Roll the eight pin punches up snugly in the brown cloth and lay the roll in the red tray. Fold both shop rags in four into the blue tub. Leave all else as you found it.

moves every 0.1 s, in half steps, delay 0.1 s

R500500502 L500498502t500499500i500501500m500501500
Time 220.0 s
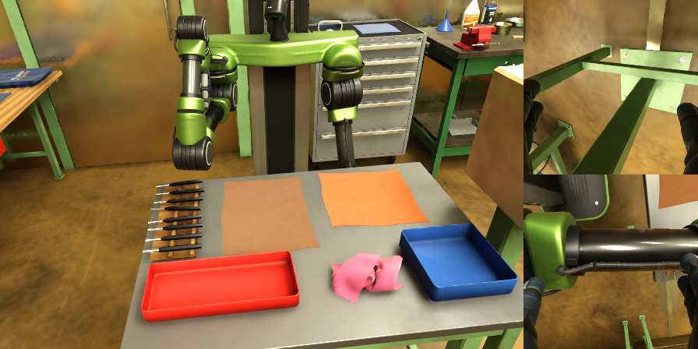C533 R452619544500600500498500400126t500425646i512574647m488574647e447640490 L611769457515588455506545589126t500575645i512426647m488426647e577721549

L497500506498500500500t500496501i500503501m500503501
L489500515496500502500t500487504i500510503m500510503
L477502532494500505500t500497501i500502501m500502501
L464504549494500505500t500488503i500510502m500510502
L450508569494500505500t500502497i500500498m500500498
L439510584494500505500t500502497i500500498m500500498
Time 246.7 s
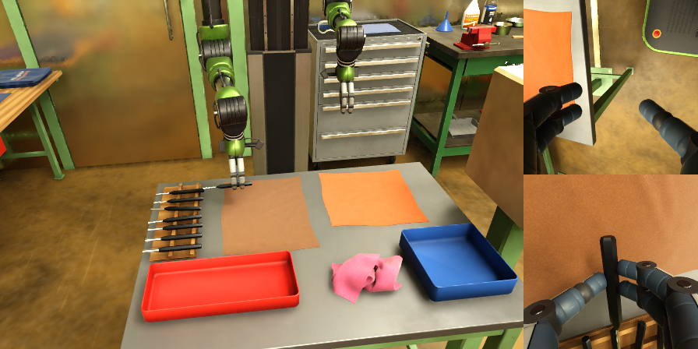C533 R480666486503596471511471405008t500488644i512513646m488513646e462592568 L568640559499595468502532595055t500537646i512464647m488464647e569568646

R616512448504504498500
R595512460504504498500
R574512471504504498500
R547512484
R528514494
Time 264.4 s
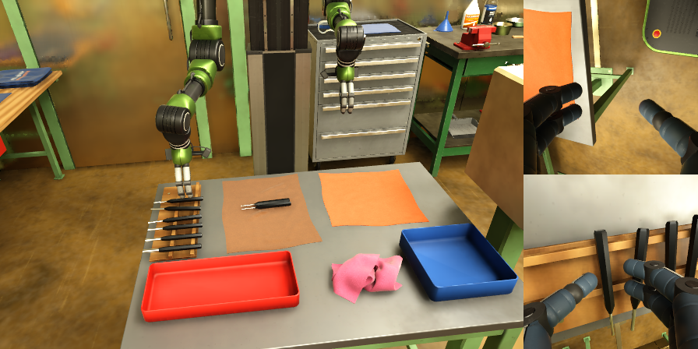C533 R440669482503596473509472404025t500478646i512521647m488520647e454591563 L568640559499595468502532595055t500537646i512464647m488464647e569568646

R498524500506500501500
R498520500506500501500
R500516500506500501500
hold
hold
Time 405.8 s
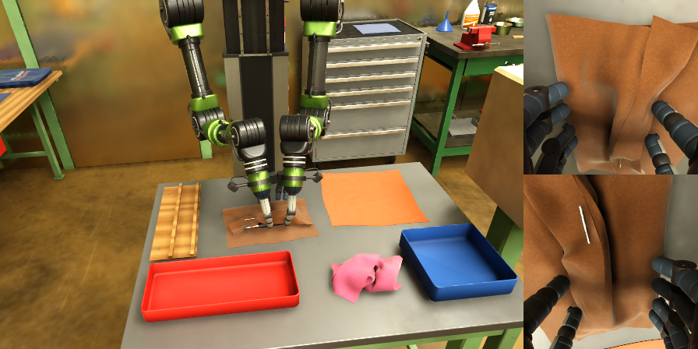C533 R499674463513598517484485598082t500450645i512549647m488549647e452643544 L512674465483598514510516402082t500550646i512451647m488451647e540648553

R499500512496500500500t500496500i500504500m500503500 L499498508496500500500t500504500i500496500m500496500
R499500512496500500500t500493500i500506500m500506500 L499500508496500498500t500506500i500494500m500494500
R499500512494500501500 L499500508494498499500i500496500
R499500512492502499500 L499502510492498499500
R499504512490502499500m500502500 L499502512490498499500
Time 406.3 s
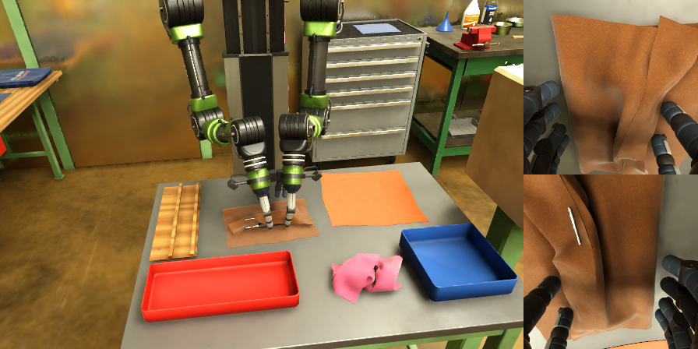C533 R499674465514598515485487598099t500441645i512557647m488557647e451644547 L512674467483598511511513401099t500559646i512443647m488442647e541648556

R497506512488502497500 L499504512488498499500
R497506510486502497500 L499506510486498497500
R497508510486502497500 L499508510486498497500
R499508508486502497500 L499508508484498497500
R499508506486502499500 L499508506486498499500
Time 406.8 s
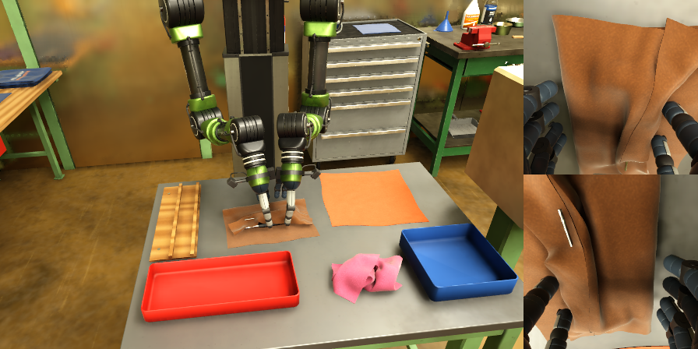C533 R499675467515599506486496599102t500440645i512558647m488559647e449646553 L512675468484599503512505401101t500560646i512442647m488442647e542649562

R500506504488502499500 L498506504488498499500
R500504504490502499500 L498504502490498499500
hold
R500502502 L500502502
R500500502498500500500t500501501 L500500502
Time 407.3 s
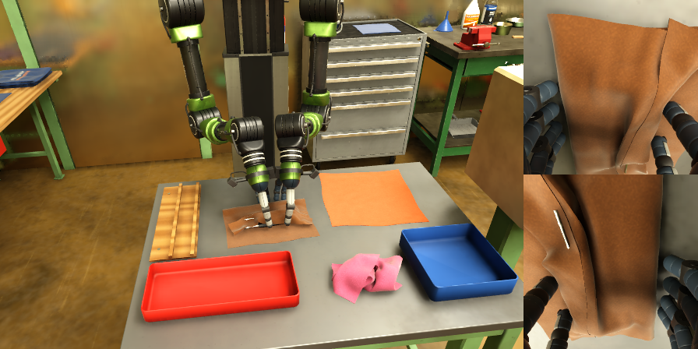C533 R499677467516599498487504599102t500439645i512558647m488559647e447648557 L511677469485599495514497401101t500560646i512442647m488442647e544650567

Ri500501500
hold
Rt500502500
Li500499500
hold
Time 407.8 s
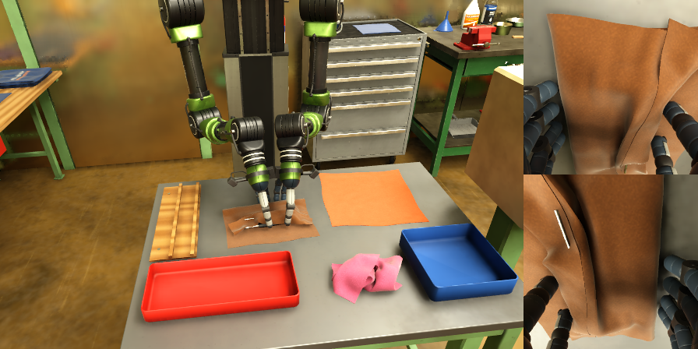C533 R499677467516599498487504599102t500439646i512559647m488559647e447648558 L511677469485599494514496401101t500560646i512441647m488442647e544650567

Ri500501499
Rt500508500i500493500m500492500 L500500502498500500500t500492500i500508500m500507500
R500500498t500512500i500489500m500489500 L500500500t500488500i500512500m500510499
Rt500512500i500488500m500489500 L500500498t500488500i500512500m500510499
R500500496t500508500i500488500m500489500 L500500496t500498500i500512500m500511500
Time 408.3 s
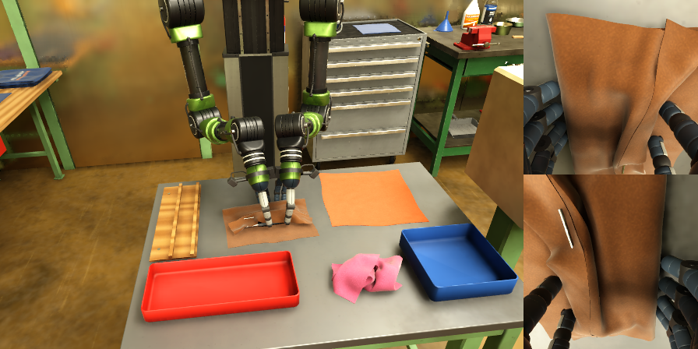C533 R499677467516599498487505599092t500445645i512554647m488553647e447648558 L511677469485599494514496401091t500555646i512445646m488447647e544650567

Rt500499500i500499500m500488500 Lt500501500i500501500m500513500
R498504500i500501500m500488500 L500502500m500513500
R498504502500500500500m500488500 Li500497500m500512500
Rm500488500 L501504506t500491501i500506500m500503500
R499502506t500510501i500494500m500497500 L499504508500500500500
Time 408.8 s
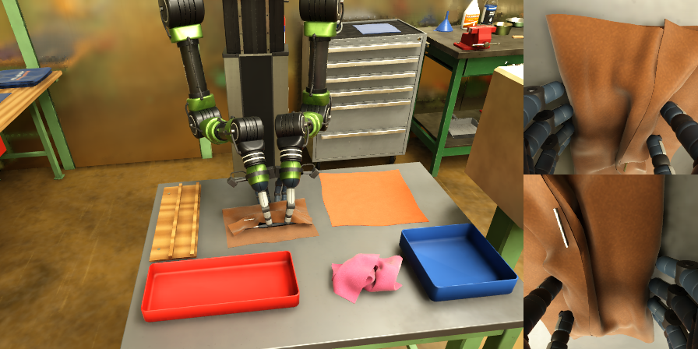C533 R499676467516599497487505599088t500443645i512552646m488544647e447648557 L511676468485599493514495401089t500558645i512447646m488457646e544650567

R499504506500500500500 L499506508t500490501i500507500m500501500
R499504506t500511501i500493500m500498500 L499506510t500490501i500506500m500504500
R499506508500500500500t500511500i500494500m500495499 Lt500490500i500507500m500506500
R499506508t500511500i500494500m500492499 L499506508t500493500i500504500m500504500
R499506508t500509500m500493500 L499508508t500492500i500504500m500504500
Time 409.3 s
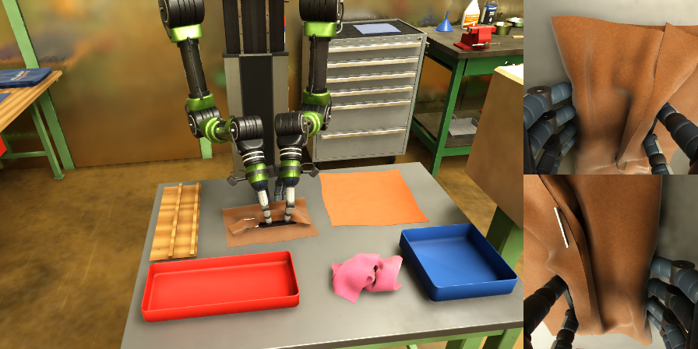C533 R498676467517599496487506599077t500449645i512545646m488543647e446648558 L511676469485598491514493401076t500550645i512456646m488459647e544650568

R499506508t500508500m500495500 L499508508i500504500m500504500
Rm500495500
Rt500509501m500495500 Li500504500m500504500
Rm500495500 L501508506504500500500t500490501i500505500m500505500
Ri500497500
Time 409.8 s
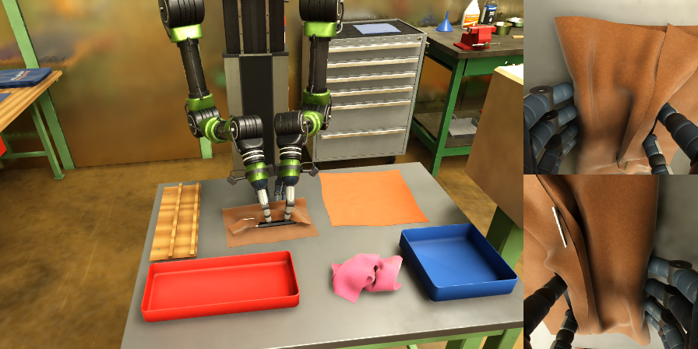C533 R498676468517598495487507599076t500449645i512543646m488540646e446648559 L511676469485598491514493401075t500550645i512457647m488460647e544650569

Lt500488500i500506500m500506499
hold
Lt500491500i500503500m500503500
Rt500509500 Lt500491500i500504500m500503500
Rt500509500i500496500m500495500 Lt500491501i500505500m500504500
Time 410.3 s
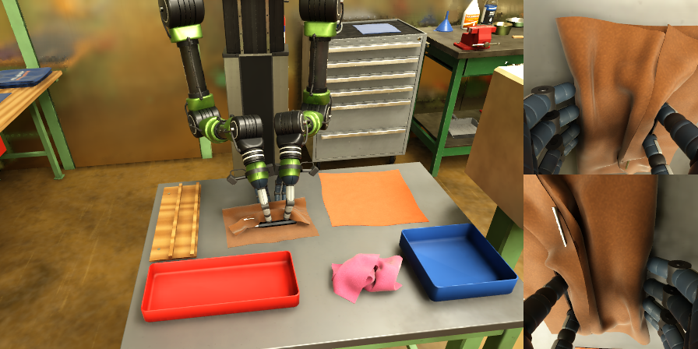C533 R498676468517598495487508599073t500451645i512542647m488539646e446648559 L511676470485598490514492401071t500548645i512458647m488462646e544650569

Rt500509500i500495500m500494500 Lt500491500i500506499m500506499
Rt500509500i500494500m500493500 Lt500491500i500507499m500507499
Ri500494500m500493500 Lt500494500i500505500m500505500
Rt500506500i500495500 Li500505500
hold
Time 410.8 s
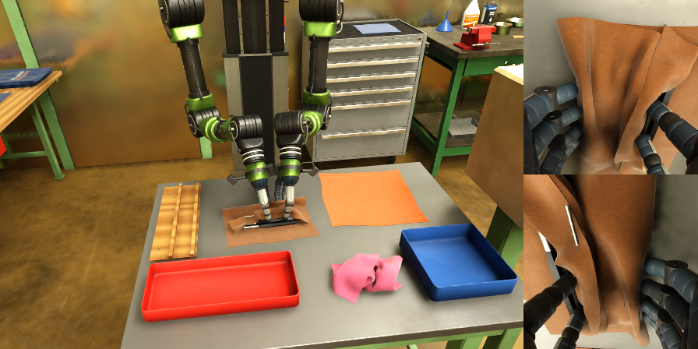C533 R498676468517598495487507599064t500457645i512540647m488536647e446648559 L511676470485599491514493401064t500543645i512461646m488464646e544650569

Lt500493500
hold
hold
hold
hold
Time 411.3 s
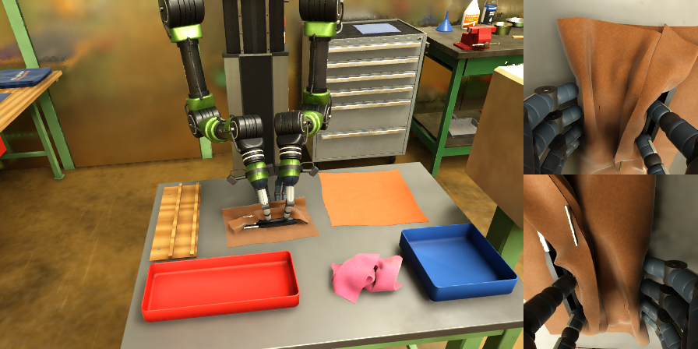C533 R498676468517598495487507599063t500457645i512539647m488536647e446648559 L511676470485599491514493401064t500544645i512461647m488465646e544650569

hold
hold
hold
hold
hold
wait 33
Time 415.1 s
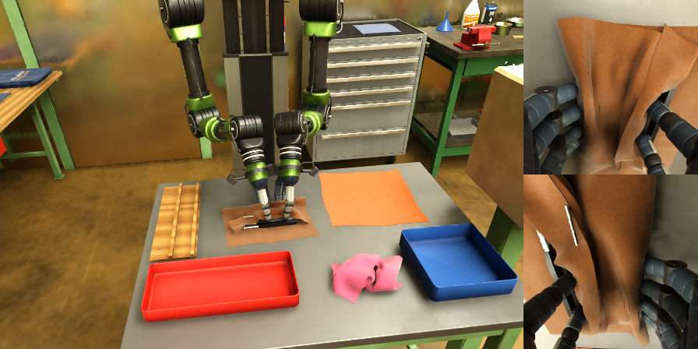C533 R498676468517598496487507599063t500457645i512539647m488536647e446648559 L511676470485599491514493401064t500544645i512461647m488465646e544650569

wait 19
L500506502
R500506502t500505500i500497499m500497499 Lt500495500i500503500m500502500
R500504502t500498500i500504500m500505500 L500504502t500501500i500496500m500494500
R500502502m500507500 L500502502m500492500
R500498502t500493500i500510500m500513500 L500498504t500507500i500490500m500487500
R500494502t500497501i500504500m500506500 L500494504t500503501i500496500m500494500
R498490502t500493501i500506500m500507500 L500490504t500507501i500494500m500493500
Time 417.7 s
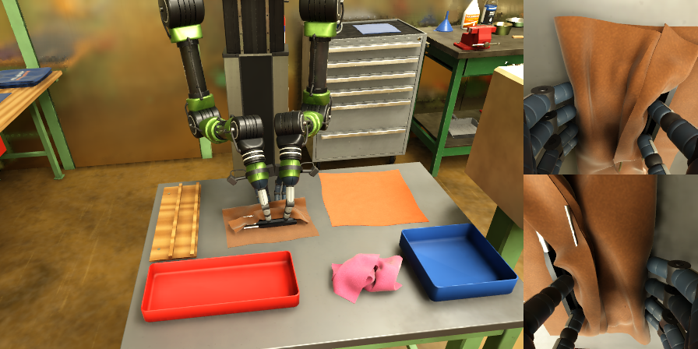C533 R498676468516599496487506599072t500454645i512544647m488543647e446648559 L511676470485599492514494401072t500546645i512456647m488457647e544650569

R498488502t500494501 L500488502t500505500i500496500
R498480500502500502500t500496500 L500480500504500498500
R496474498504500504500t500500499 L500474498506500497500t500500499
R494468497507500507500 L502468498510500495500t500499500
R490464495509500507500t500503500i500496500m500496500 L504464498510502495500t500496500i500504500m500504500
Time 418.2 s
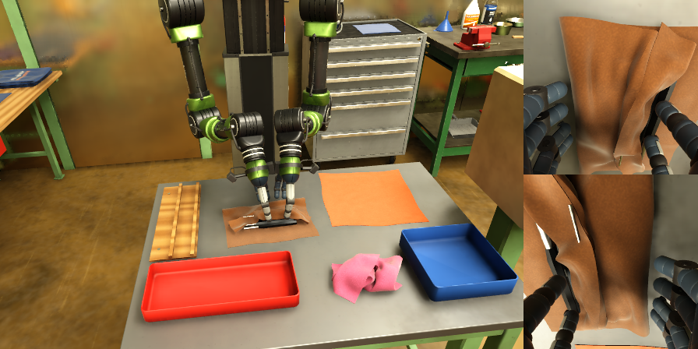C533 R498673468516599497487505599085t500448646i512549647m488549647e447648558 L511673470486599494514496401085t500553645i512450647m488450647e543650567

R483462491507500507500t500504500i500497500m500497500 L508462495508502495500t500495500i500503500m500503500
R475464492503500508500t500514500i500490500m500490500 L512464497505500494500t500485500i500511500m500511500
R465464491501500508500t500505500i500495500m500495500 L514464497501500492500t500495500i500505500m500505500
R455464490499500508500t500505500i500495500m500495500 L518464498501500492500t500495500i500505500m500505500
R449466488499500508500t500504500i500495500m500495500 L518466498501500492500i500501500m500501500
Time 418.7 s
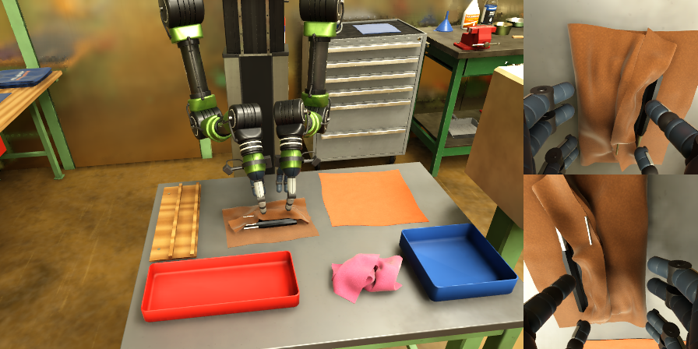C533 R494666466511599501487501599067t500458645i512542647m488542647e449646553 L513666469490599498513500401067t500542645i512458647m488458647e541649561

R449468488499500508500t500508500 L518468498501500492500t500490499i500507499m500507499
R457476492499500508500t500503500i500497500m500497500 L516476499501500492500t500497500i500503500m500503500
R465480493499500508500t500505500i500495500m500495500 L512482499501500492500t500495500i500505500m500505500
Ri500497500m500497500 Li500502500m500502500
Rt500518496i500487498m500487498 L502494502t500484497i500512498m500512498
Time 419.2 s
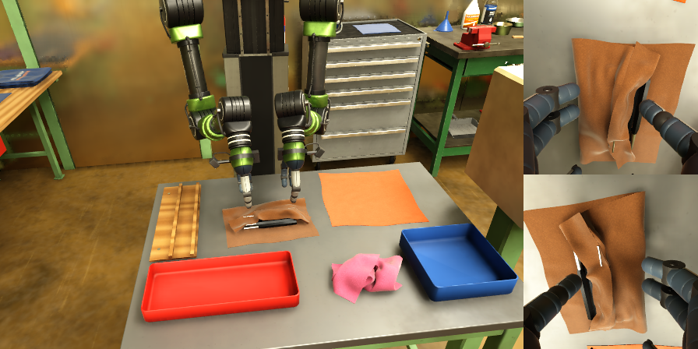C533 R485661464505600500487501599057t500463645i512537647m488537647e448646551 L517661468495600499513500401057t500536645i512463647m488463646e540649557

R496498502500500502500t500501500i500497500m500497500 Lt500499500i500503500m500503500
L500498502t500493499i500507500m500507500
Lt500507501i500497501m500497501
Ri500502500m500502500 Lt500505501
hold
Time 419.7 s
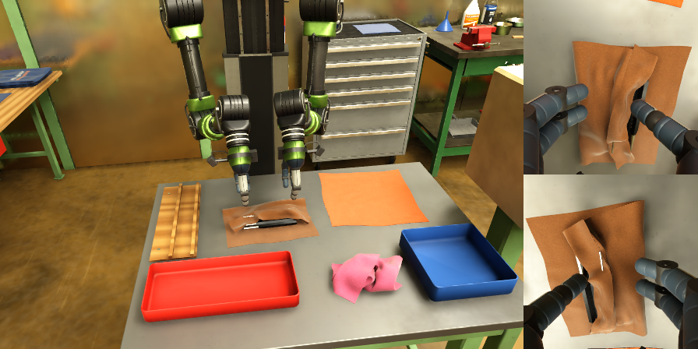C533 R484660464504600500487501599048t500467645i512532647m488532647e448646550 L517660468496600500513500401041t500528644i512470646m488470646e540648557

hold
hold
hold
hold
hold
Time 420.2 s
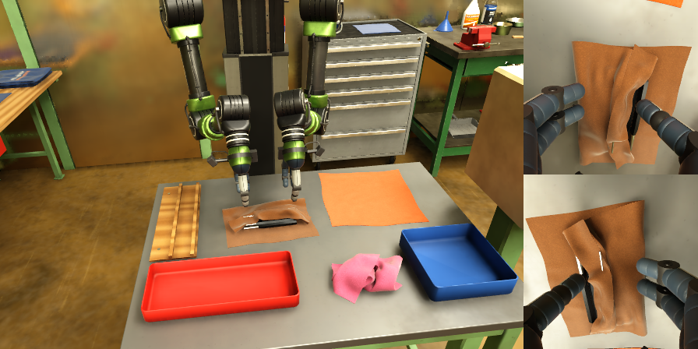C533 R484660464504600500487501599049t500466645i512533647m488533647e448646550 L517660468496600500513500401050t500534645i512467647m488467646e540648557

hold
hold
hold
hold
hold
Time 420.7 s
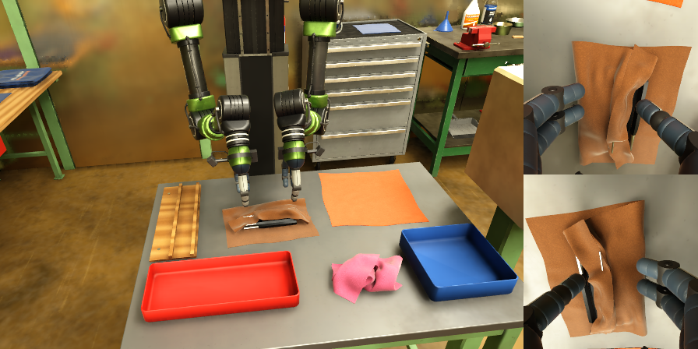C533 R484660464504600500487501599049t500466645i512533647m488533647e448646550 L517660468496600500513500401050t500534645i512467647m488467646e540648557

hold
hold
hold
hold
hold
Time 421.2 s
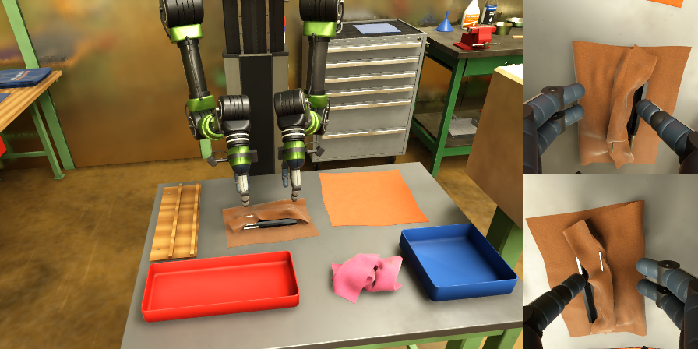C533 R484660464504600500487501599049t500466645i512533647m488533647e448646550 L517660468496600500513500401050t500534645i512467647m488467646e540648557

hold
hold
hold
hold
hold
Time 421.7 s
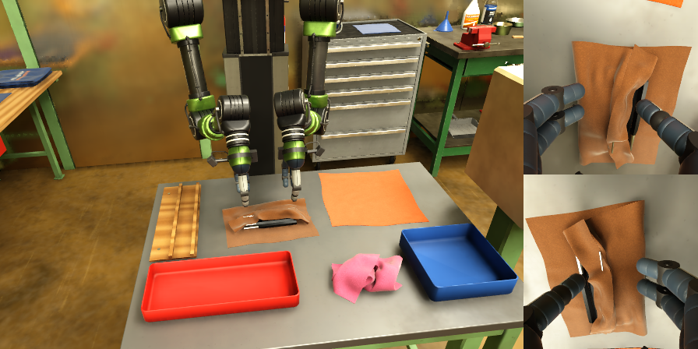C533 R484660464504600500487501599049t500466645i512533647m488533647e448646550 L517660468496600500513500401050t500534645i512467647m488467646e540648557

hold
hold
hold
hold
hold
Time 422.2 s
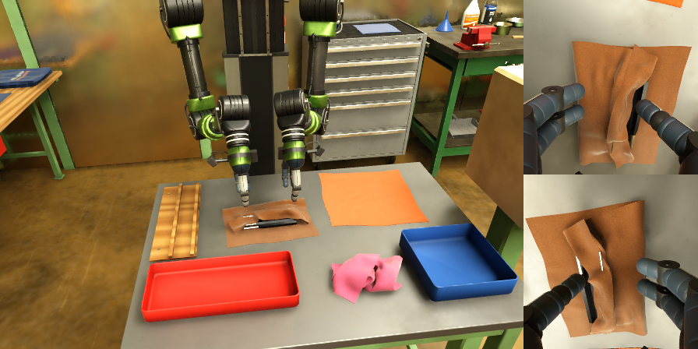C533 R484660464504600500487501599049t500466645i512533647m488533647e448646550 L517660468496600500513500401050t500534645i512467647m488467646e540648557

hold
R493504493 L506506495500500498500m500501500
R487512485498504502500m500499500 L511512489498500496500t500499500i500501500
R475524472498506504500i500499500 L520524478t500499500
R471534462496506504500t500501500 L526532472498500496500
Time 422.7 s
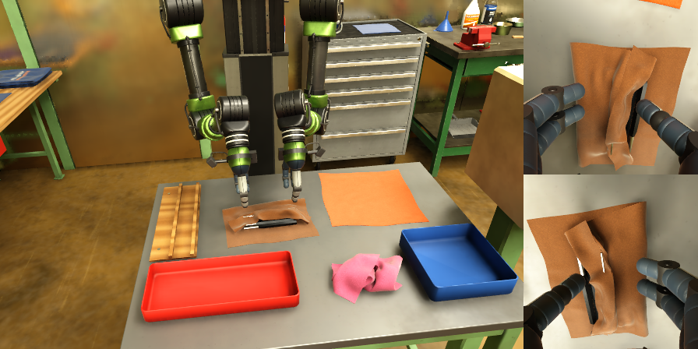C533 R483661463503600500487501599049t500466645i512533647m488533647e448646550 L518661467497600499513500401049t500534645i512467647m488467646e540648557

R470540458496506504500 L527540469498500496500
R475544462496506504500 L526542472498500496500
R482544473 L518544480
R488542483 L513544487
R493540491 L505540494
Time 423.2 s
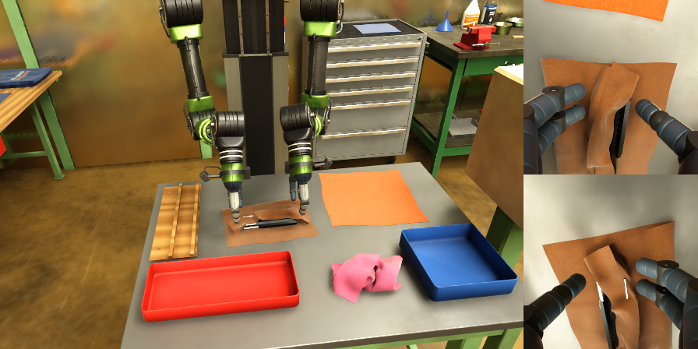C533 R478669455500600498492502600048t500467645i512532647m488532647e447645548 L523668462500600498513499401048t500533645i512468647m488468646e541648556

R495534494 L504536498
R498528498 L502528500
R500520500 L502520500
R500514500 L500512500
R500510502 L500508502
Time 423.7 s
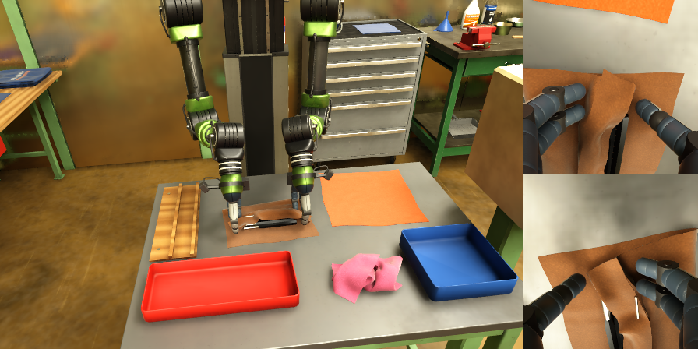C533 R477675454500600498492502600048t500467645i512532647m488532647e446646549 L524676461500600498513498401048t500533645i512468647m488468646e542649558

hold
hold
hold
hold
hold
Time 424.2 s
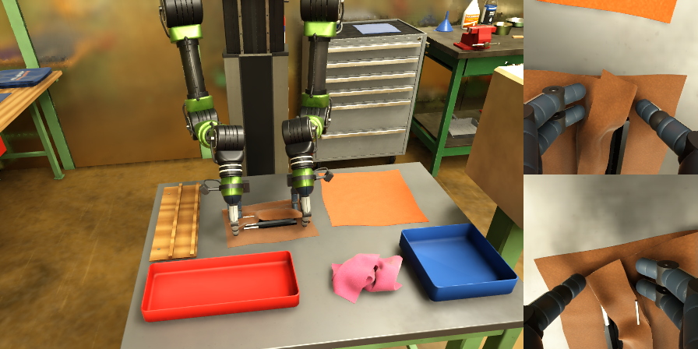C533 R477677454500600498492502600048t500467645i512532647m488532647e446646550 L524677461500600498513498401048t500533645i512468647m488468646e542649559

hold
hold
hold
hold
hold
